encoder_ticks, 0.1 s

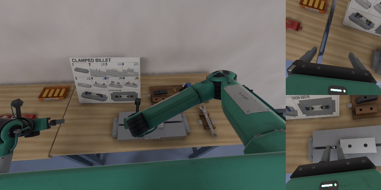R joints 71 16 -107 124 -148 92 108, 422 13 950, 51 5 -86, 9 -100 0, 21. L joints -19 34 23 137 -143 91 13, 410 431 1003, 51 3 -86, 6 -100 0, 110. Torso joints 760. Base. Head -4 52. Camera 129 -3 1543, 61 -4 -79, -7 -100 0
2853,2232,830,3458,369,3097,3281,21,1833,2431,2314,3610,426,3086,2201,110,760,0,0,2048,2003,2639

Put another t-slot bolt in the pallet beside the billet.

2864,2231,852,3500,394,3139,3291,21,1833,2431,2314,3610,426,3086,2201,110,760,0,0,2048,2005,2639
